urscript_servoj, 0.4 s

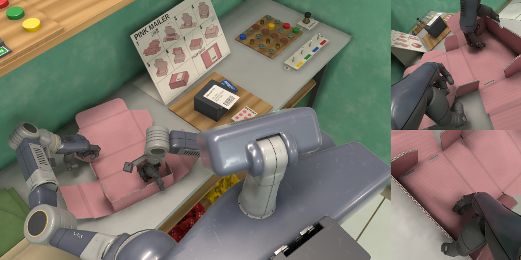R joints 7 49 -61 89 33 -101 51, 442 17 30, -37 -4 -93, 92 13 -37, 68, tips 15 2 124, 23 84 125, 6 86 125, -10 40 65, -21 39 58. L joints 22 76 -66 30 103 -91 -86, 606 171 73, -7 -5 -100, 4 100 -6, 26, tips 16 -19 107, 16 -75 108, 6 -44 74, -10 -40 67, -22 -39 60. Torso joints 549. Base. Camera -184 289 1117, 52 -36 -78, -58 -81 -1
servoj([0.1280, 0.8601, -1.0679, 1.5487, 0.5742, -1.7547, 0.8856]) # right
rq_move(75) # right
set_thumb([0.015, 0.002, 0.124]) # right
set_index([0.023, 0.084, 0.125]) # right
set_middle([0.006, 0.086, 0.125]) # right
set_ring([-0.010, 0.040, 0.065]) # right
set_little([-0.021, 0.039, 0.058]) # right
servoj([0.3901, 1.3248, -1.1535, 0.5228, 1.7938, -1.5823, -1.5080]) # left
rq_move(187) # left
set_thumb([0.016, -0.019, 0.107]) # left
set_index([0.016, -0.075, 0.108]) # left
set_middle([0.006, -0.044, 0.074]) # left
set_ring([-0.010, -0.040, 0.067]) # left
set_little([-0.022, -0.039, 0.060]) # left
set_torso([0.549])
set_base([0.000, 0.000, 0.0000])

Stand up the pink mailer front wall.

servoj([0.1238, 0.8500, -1.0751, 1.5190, 0.5857, -1.7578, 0.8763]) # right
rq_move(76) # right
set_thumb([0.015, 0.004, 0.124]) # right
set_index([0.023, 0.087, 0.126]) # right
set_middle([0.006, 0.087, 0.126]) # right
servoj([0.3995, 1.2979, -1.1549, 0.5307, 1.7812, -1.5668, -1.5204]) # left
rq_move(186) # left
set_thumb([0.016, -0.018, 0.106]) # left
set_middle([0.006, -0.043, 0.074]) # left
set_little([-0.021, -0.039, 0.059]) # left
set_torso([0.548])
